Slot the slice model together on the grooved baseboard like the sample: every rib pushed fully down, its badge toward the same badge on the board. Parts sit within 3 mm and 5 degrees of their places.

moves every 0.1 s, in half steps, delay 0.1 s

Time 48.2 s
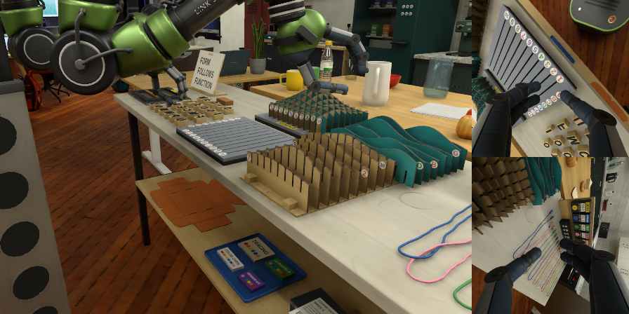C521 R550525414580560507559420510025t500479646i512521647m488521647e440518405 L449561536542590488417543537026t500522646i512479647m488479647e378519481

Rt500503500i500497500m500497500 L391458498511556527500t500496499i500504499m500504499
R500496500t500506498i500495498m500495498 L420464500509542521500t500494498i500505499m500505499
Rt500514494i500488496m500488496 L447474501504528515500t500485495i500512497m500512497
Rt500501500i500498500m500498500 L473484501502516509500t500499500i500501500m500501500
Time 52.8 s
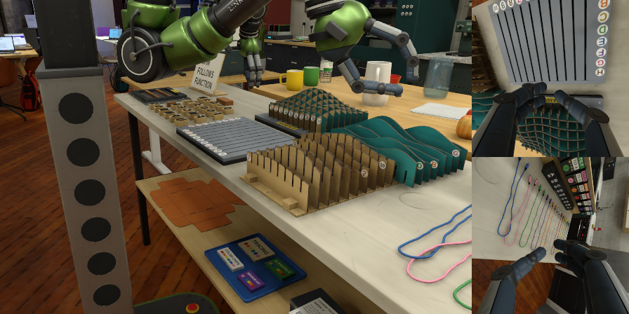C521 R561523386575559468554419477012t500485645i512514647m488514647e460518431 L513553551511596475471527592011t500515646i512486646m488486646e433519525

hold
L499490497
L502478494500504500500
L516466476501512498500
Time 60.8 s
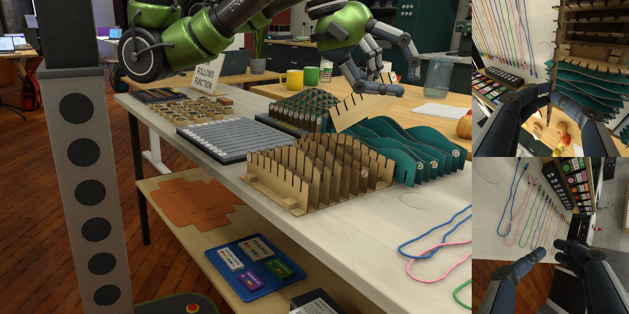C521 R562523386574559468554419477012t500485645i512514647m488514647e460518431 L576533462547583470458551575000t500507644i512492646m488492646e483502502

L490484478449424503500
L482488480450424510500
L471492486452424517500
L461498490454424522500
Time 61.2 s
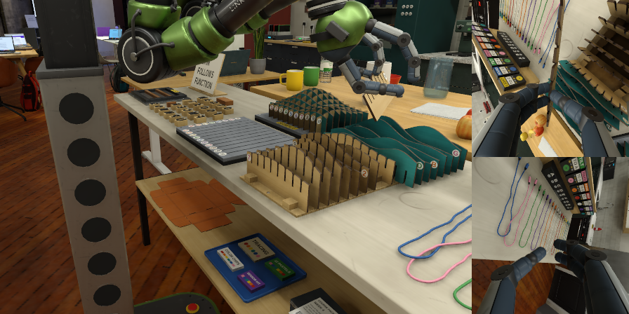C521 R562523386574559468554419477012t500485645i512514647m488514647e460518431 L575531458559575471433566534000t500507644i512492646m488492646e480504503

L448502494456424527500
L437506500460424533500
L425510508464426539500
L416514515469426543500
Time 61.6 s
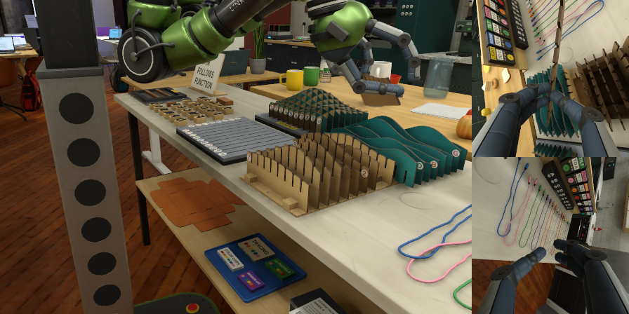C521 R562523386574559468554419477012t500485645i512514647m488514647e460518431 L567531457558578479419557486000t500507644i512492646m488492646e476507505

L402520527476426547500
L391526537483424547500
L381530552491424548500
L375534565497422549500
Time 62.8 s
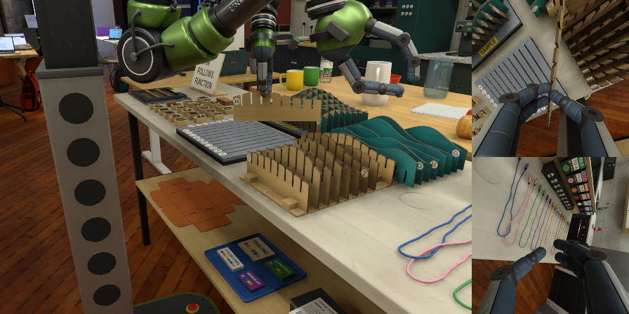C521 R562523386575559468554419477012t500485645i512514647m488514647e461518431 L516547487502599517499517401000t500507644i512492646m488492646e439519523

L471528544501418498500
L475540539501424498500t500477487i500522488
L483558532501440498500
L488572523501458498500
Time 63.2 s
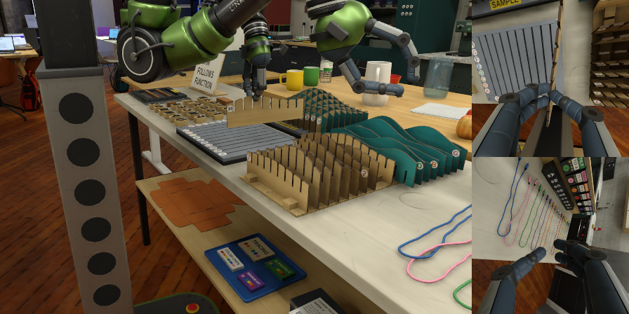C521 R561523386575559468554419477012t500485645i512514647m488514647e461518431 L512552493496599517538517409000t500507644i512492646m488492646e431519526

L492574514
L495564507501490498500
L497546501
L498530499
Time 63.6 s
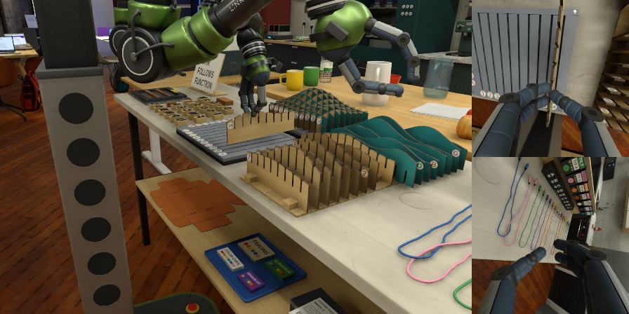C521 R561523386575559468554419477012t500485645i512514647m488514647e461518431 L511563495494598516550517415000t500507644i512492646m488492646e425519528

L498516499500500500500
hold
hold
hold
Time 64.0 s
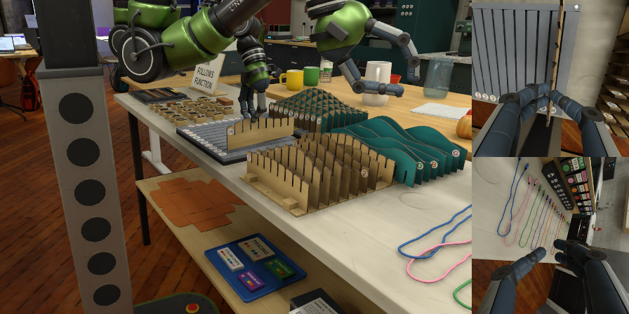C521 R561523386575559468554419477012t500485645i512514647m488514647e461518431 L511566495494598516550517415000t500507644i512492646m488492646e425519529

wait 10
L501504498
L501508498502500501500
L499514497
L497516497
L494514498502500501500
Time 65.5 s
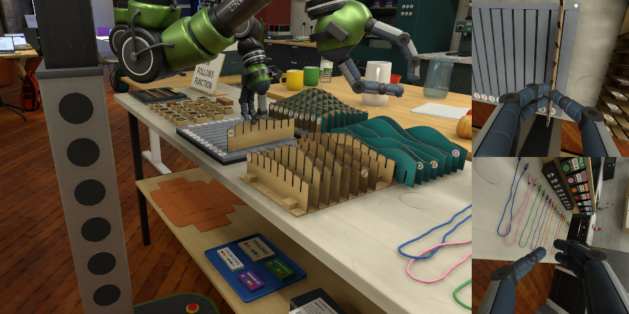C521 R561523386575559468554419477012t500485645i512514647m488514647e461518431 L511568495494598517550518415000t500507644i512492646m488492646e425519529

L491510496
L494508498498500504500
L497508501496500505500
L503510503496500505500
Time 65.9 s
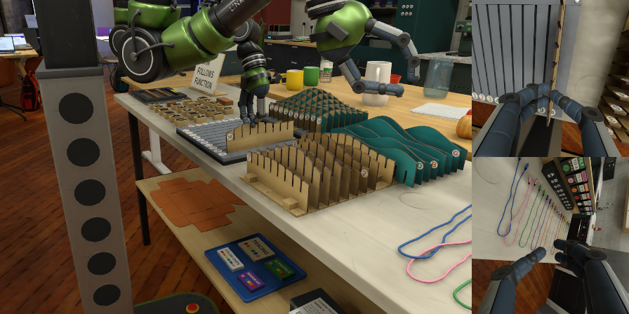C521 R561523386575559468554419477012t500485645i512514647m488514647e461518431 L511570494492598517550519415000t500507644i512492646m488492646e425519529

L505512504498500506500
hold
hold
L497502501500500500500t500478488i500522487m500521489
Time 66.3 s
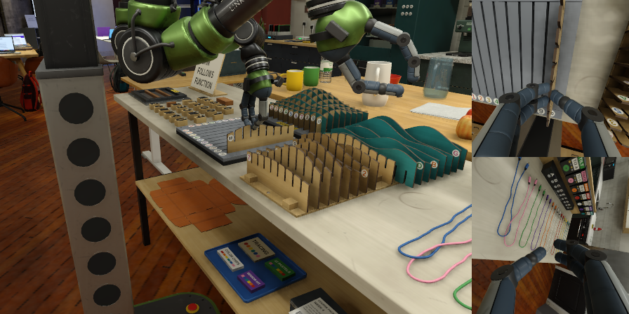C521 R561523386575559468554419477012t500485645i512514647m488514647e461518431 L512571495490598516549519415000t500507644i512492646m488492646e427519528

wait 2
Lt500483491i500517491m500516492
Lt500494498i500506498m500506498
Lt500501500i500499500m500499500
Lt500502500i500498500m500498500
Lt500503500i500497500m500497500
Lt500503500i500497500m500497500
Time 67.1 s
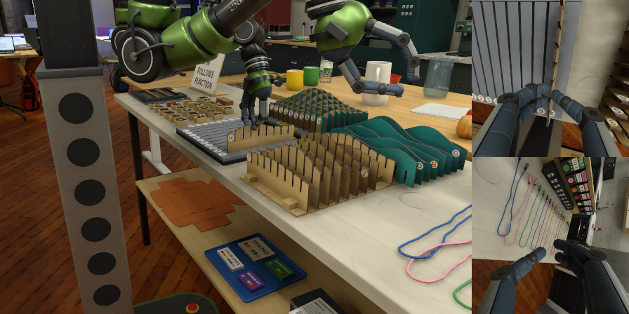C521 R561523386575559468554419477012t500485645i512514647m488514647e460518431 L512571495490598516549519415002t500509645i512490646m488490646e427519528

hold
Lt500503500
L498496499t500503500i500499500m500499500
L498486499i500499500m500499500
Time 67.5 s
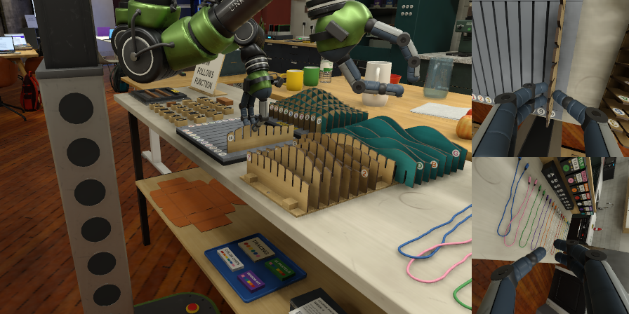C521 R561523386575559468554419477012t500485645i512514647m488514647e461518431 L511572495490598516549519415009t500513645i512488646m488487646e427519528

L498472499i500499500
L500448496500508500500
L502430490500520500500m500499500
L507434479500540500500
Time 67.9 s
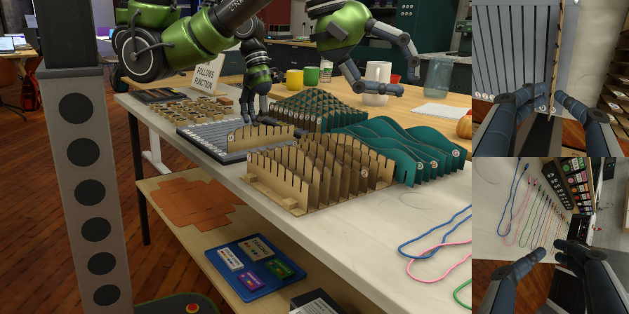C521 R561523386575559468554419477012t500485645i512514647m488514647e461518431 L511567494490598516548519414010t500514645i512487646m488487646e427519528

L510452470500556500500i500499500
L518474462500570500500
L521488459499576502500
L527494457499582502500
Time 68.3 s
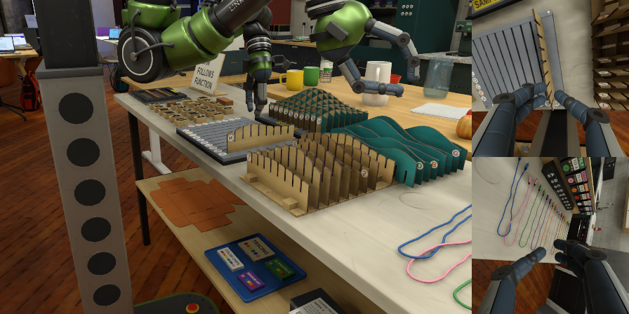C521 R561523386575559468554419477012t500485645i512514647m488514647e461518431 L514559490496598518519519404011t500514645i512486646m488486646e433519526

L531496457499584502500
L535496456500588500500
L542496457498588499500
L552496452498588495500
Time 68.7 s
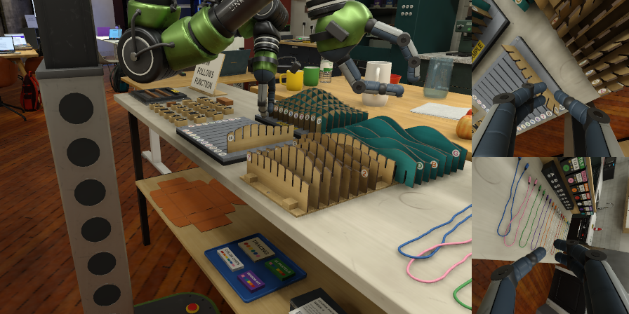C521 R562523386574559468554419477012t500485645i512514647m488514647e461518431 L519559482504598519472519406011t500514645i512486646m488486646e443519522

L567496448495586491500
L584496439494586482500
L595496438492584477500
L601496440494584472500
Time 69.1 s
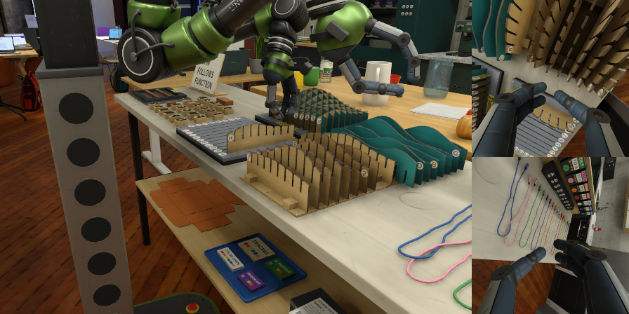C521 R562523386574559468554419477012t500485645i512514647m488514647e460518431 L534558472520598509428521434011t500514645i512486646m488486646e458516514

L598496446497584471500
L593494452504584469500
L586494460508584471500
L576494469511584472500
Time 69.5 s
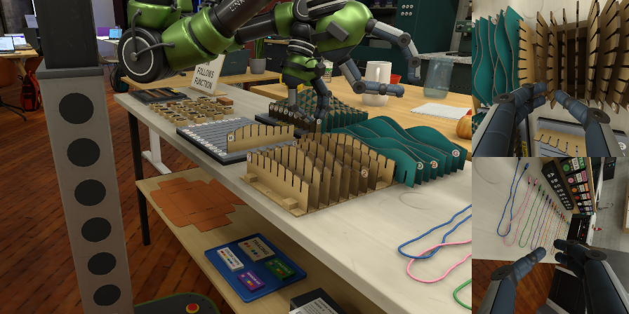C521 R562523386574559468554419477012t500485645i512514647m488514647e460518431 L548558464535594498411533468011t500514645i512486646m488486646e466512510

L566494477514584476500
L554494484517584479500
L546494489520584484500
L533496494524584488500
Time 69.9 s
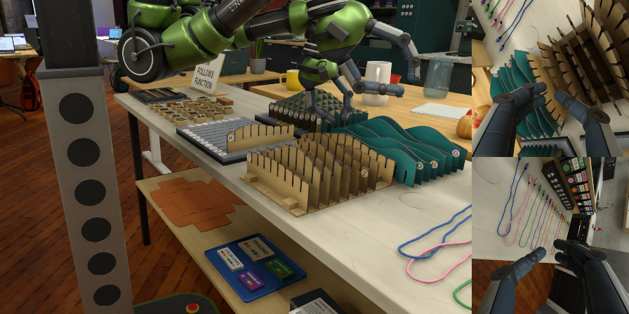C521 R562523386574559468554419477012t500485645i512514647m488514647e460518431 L560557460543589486412545515011t500514645i512486646m488486646e474508505

L524496499526584494500
L512498503527584498500
L504498506527584503500
L496498509527584509500
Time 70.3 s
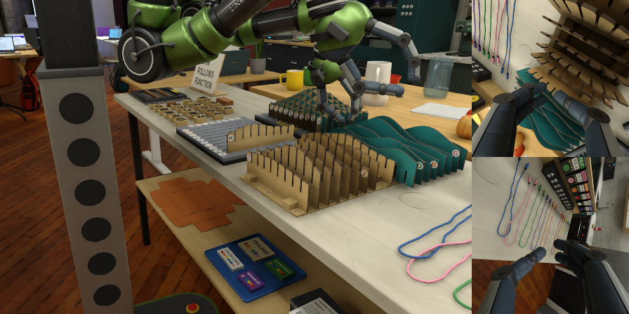C521 R562523386574559468554419477012t500485645i512514647m488514647e460518431 L564557459538590479432543559011t500514645i512486646m488486646e479505502

L488498512527584513500
L482496512525582517500
L476496512525582519500
L479494504520584519500
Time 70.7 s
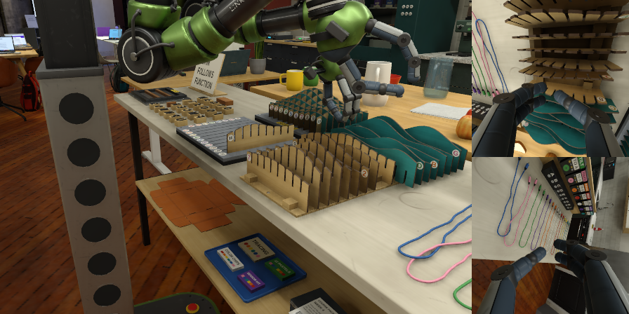C521 R562523386574559468554419477012t500485645i512514647m488514647e460518431 L563557461521595478465528590011t500514645i512486646m488486646e481503499

L486496498516586518500
L501494487511586511500
L515496480507588505500
L523496471502588501500
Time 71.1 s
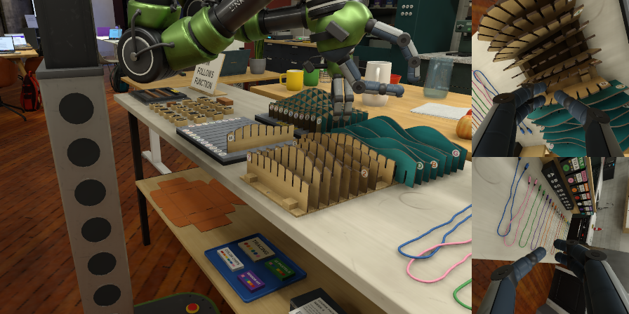C521 R562523386574559468554419477012t500485645i512514647m488514647e460518431 L561556460500598482516518597011t500514645i512486646m488486646e483500497

L530496465501588498500
L532496459501588498500
L532500455501588498500
L533514453499584497500
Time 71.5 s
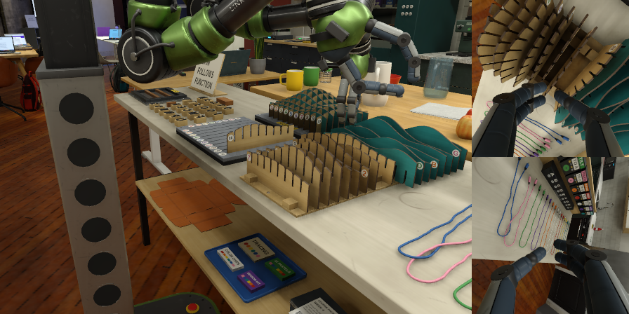C521 R562523386574559468554419477012t500485645i512514647m488514647e460518431 L566556454493598484556517581011t500514645i512486646m488486646e485498494

L529532456499576497500
L523550466498554499500
L513558479498532499500
L504550491498514499500
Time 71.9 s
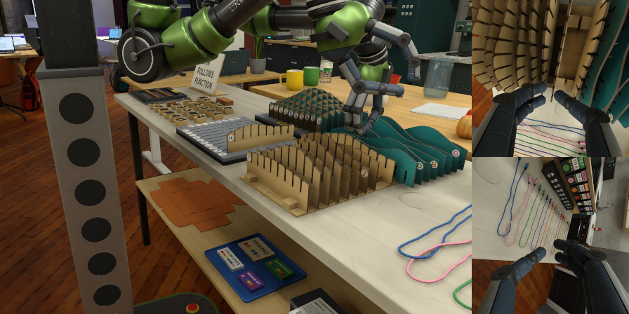C521 R562523386574559468554419477012t500485645i512514647m488514647e460518431 L571562447487598488583518553011t500514645i512486646m488486646e490493491

L499534497
L497518501
hold
hold
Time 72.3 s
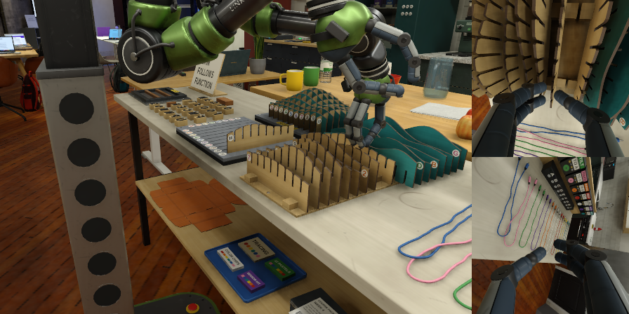C521 R562523386575559468554419477012t500485645i512514647m488514647e460518431 L571568447487598488585518549011t500514645i512486646m488486646e492491489

hold
L497508503
L495518502501500498500
L494526504
L495526502
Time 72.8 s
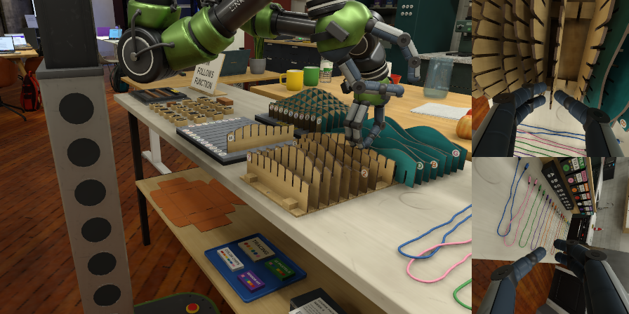C521 R562523386574559468554419477012t500485645i512514647m488514647e460518431 L571569447487598488585518549011t500514645i512486646m488486646e492491489

L497520503
L497512501t500497500i500503500m500503500
L497506501i500504500m500504500
Lt500496500i500504500
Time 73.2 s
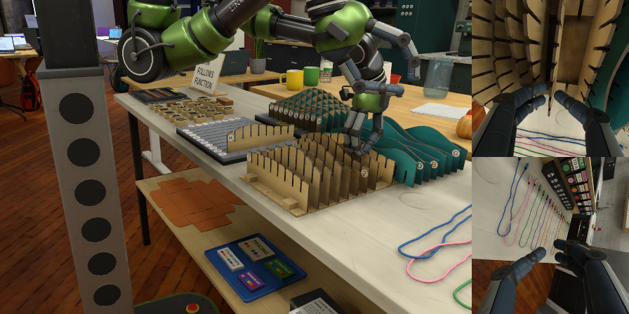C521 R562523386575559468554419477012t500485645i512514647m488514647e460518431 L571573447487598488585517549011t500514645i512486646m488486646e493490489

Lt500496500i500504500m500504500
L497498501i500504500m500504500
Lt500496500i500504500m500504500
Lt500501500i500501500m500499500
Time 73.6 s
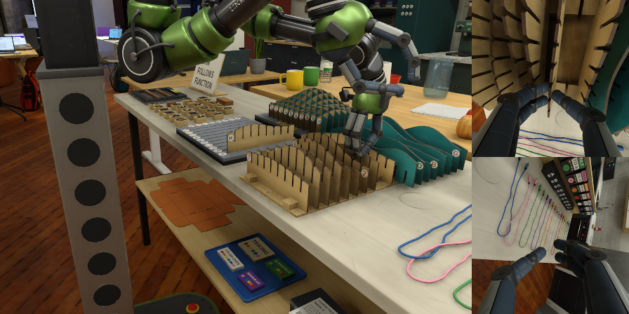C521 R562523386575559468554419477012t500485645i512514647m488514647e460518431 L571573447487598488585517549002t500510645i512491647m488491647e493489489

Lt500491496i500507497m500507497
Lt500481489i500515492m500515492
Lt500474484i500520489m500521489
L497496501
L497488501t500477486
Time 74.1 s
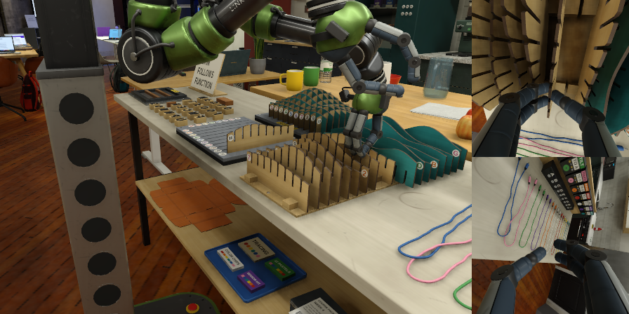C521 R562523386574559468554419477012t500485645i512514647m488514647e460518431 L571573447487598488585517549000t500507644i512492646m488492646e493489489

L497478503i500520490
L497460501
L497444501
L497420501
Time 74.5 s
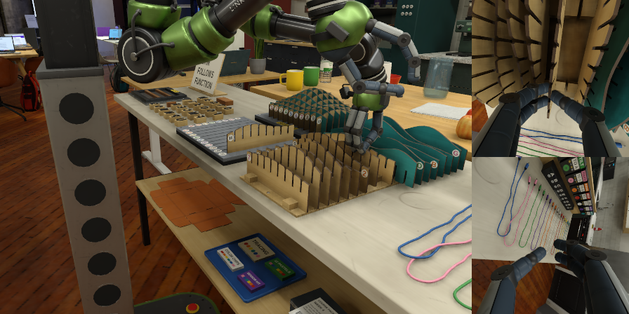C521 R562523386574559468554419477012t500485645i512514647m488514647e460518431 L571570447488598488585517549000t500507644i512492646m488492646e491491490

L495402502
L493378506500498500500
L488366519500494500500
L469384554502480501500
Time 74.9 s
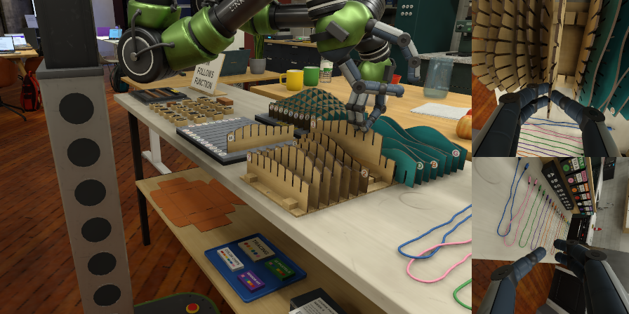C521 R562523386574559468554419477012t500485645i512514647m488514647e460518431 L571556447488599488585517549000t500507644i512492646m488492646e489494491

L448414593501466503500
L428458626501456503500
L420486640501450503500
L415508647503448503500
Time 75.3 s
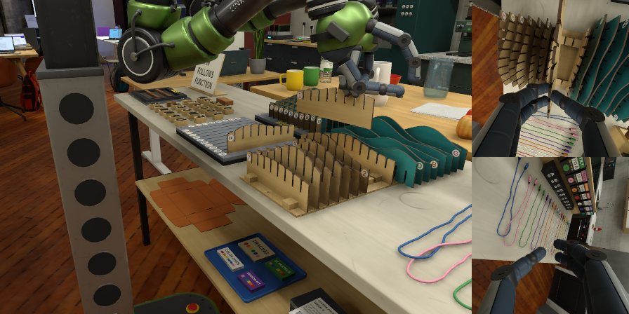C521 R562523386574559468554419477012t500485645i512514647m488514647e460518431 L565540459490599486577517562000t500507644i512492646m488492646e483501497

L415518647503446503500
L414524644503446503500
L413524642501446503500
L413524642501448503500
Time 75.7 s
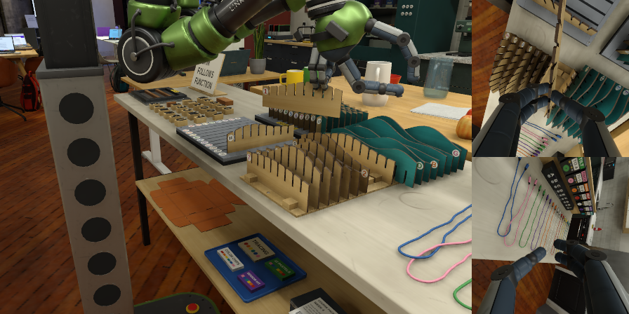C521 R561523386575559468554419477012t500485645i512514647m488514647e460518431 L552542482493599484555517582000t500507644i512492646m488492646e470511510

L412524643502448501500
L412526643502446501500
L412526643502446501500
L413524642502446501500
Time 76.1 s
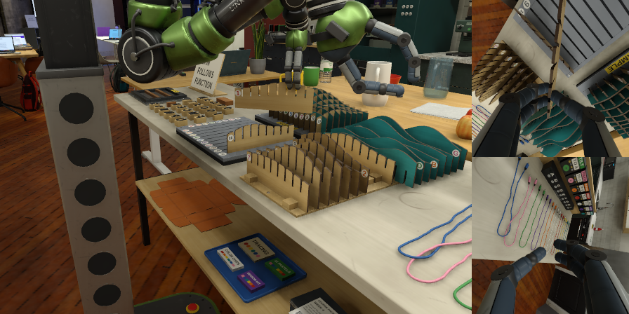C521 R562523386575559468554419477012t500485645i512514647m488514647e460518431 L538546505498598483529517594000t500507644i512492646m488492646e456517520

L411524641502446501500
L408524637502446501500
L405524636502446501500t500478487i500520489
L404524633501444503500
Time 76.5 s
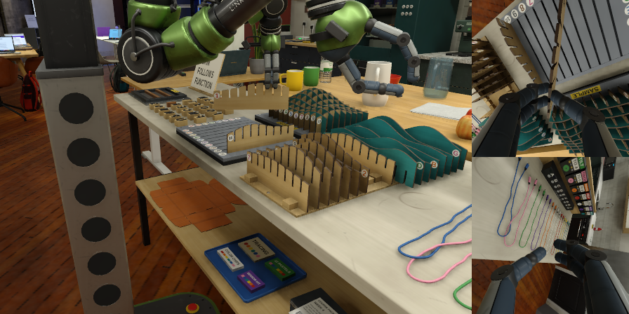C521 R561523386575559468554419477012t500485645i512514647m488514647e460518431 L524550528503598483499517598000t500507644i512492646m488492646e441519525

L403526629500444504500
L408530618500448504500
L417534602500452506500
L433542578500462504500
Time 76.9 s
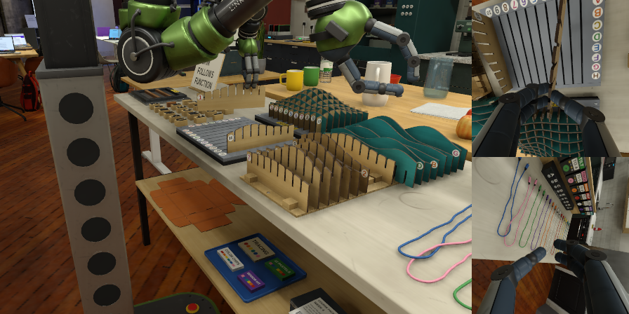C521 R561523386575559468554419477012t500485645i512514647m488514647e461518431 L509554550507598484468518593000t500507644i512493646m488492646e430519524

L450550557498472504500
L469552533498482504500
L482550516
L493538506
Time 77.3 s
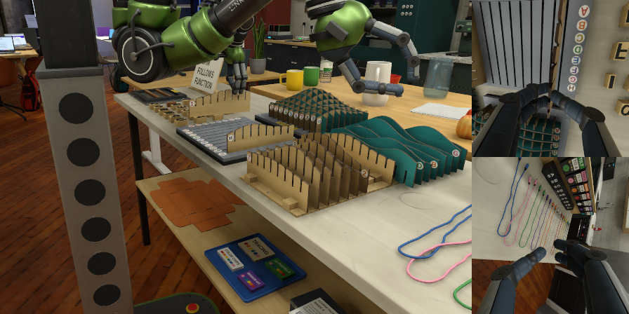C521 R561523386575559468554419477012t500485645i512514647m488514647e461518431 L500562561508598484451518585000t500507644i512493646m488492646e426519522

L497528501
hold
L498506499
hold
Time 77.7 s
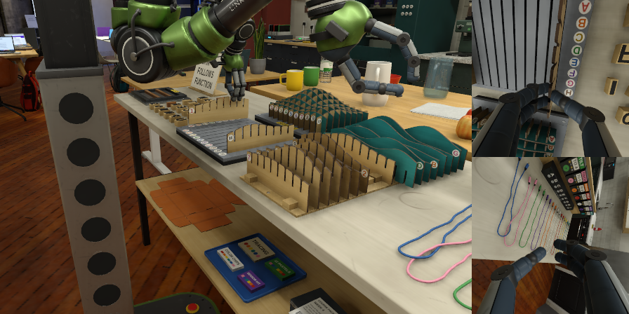C521 R561523386575559468554419477012t500485645i512514647m488514647e461518431 L499567561507598484450518585000t500507644i512493646m488492646e425519521

hold
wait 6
L498504499502500501500
L496508498
L497514497
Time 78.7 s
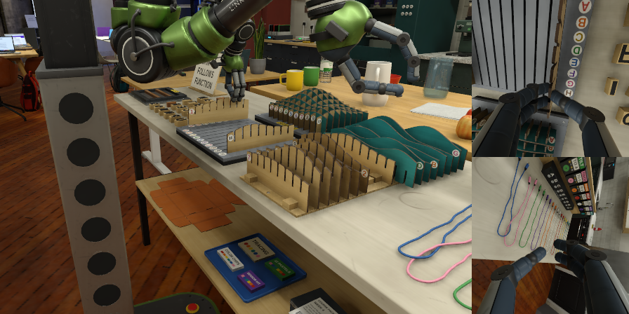C521 R561523386575559468554419477012t500485645i512514647m488514647e461518431 L499568561507598484450517585000t500507644i512493646m488492646e425519521

L498514499
L504514502
L505510504503500499500t500479488i500521489m500521489
L504508502503500497500
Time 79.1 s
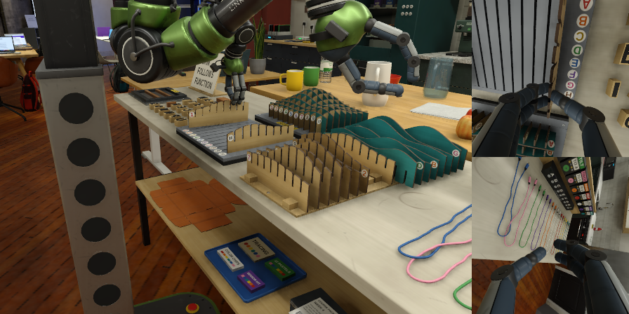C521 R561523386575559468554419477012t500485645i512514647m488514647e461518431 L499570562507599485450517585000t500507644i512493646m488492646e425519521

L498506499505500493500
L493508497
L491510496502500494500
hold
